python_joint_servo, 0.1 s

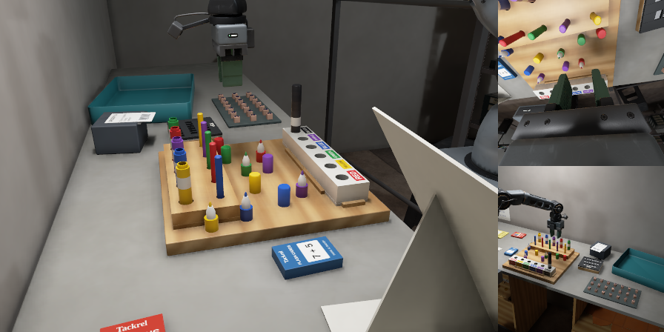R joints 29 33 80 0 68 -32, 519 -254 210, 0 0 -100, 6 -100 0, 36. Torso joints 464. Base. Camera 610 550 386, -14 -90 -42, -99 16 -2
arm.servo_j([0.503, 0.572, 1.388, -0.005, 1.181, -0.559])
arm.gripper.move(0.036)
torso.move(0.464)
base.move(0.000, 0.000, 0.000)

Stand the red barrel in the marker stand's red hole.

arm.servo_j([0.444, 0.718, 1.205, -0.003, 1.214, -0.501])
